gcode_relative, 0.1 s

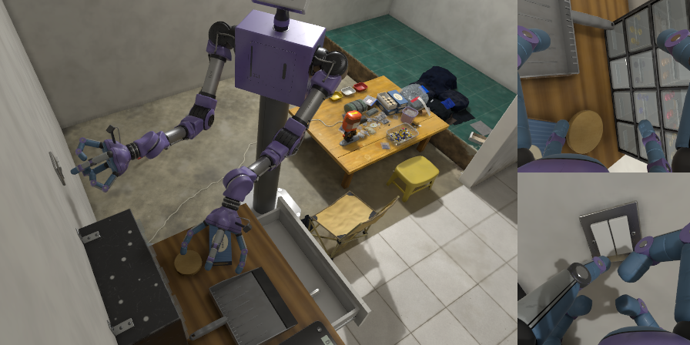R 893 -379 460, 86 -49 10, -17 -48 -86, 15, tips 0 0 179, 34 0 132, 0 34 132, -34 0 132. L 918 134 293, 81 2 -59, 57 24 79, 171, tips 0 95 179, 95 0 179, 0 -95 179, -95 0 179. Camera 1441 465 1443, -62 -22 -75, -39 92 5

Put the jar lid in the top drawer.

T1 G91 G1 X-20.6 Y6.7 Z-2.2 A0.0 B0.0 C0.0 S14.9
T2 G91 G1 X-2.5 Y-15.2 Z-2.6 A-2.7 B2.7 C-0.8 S171.4
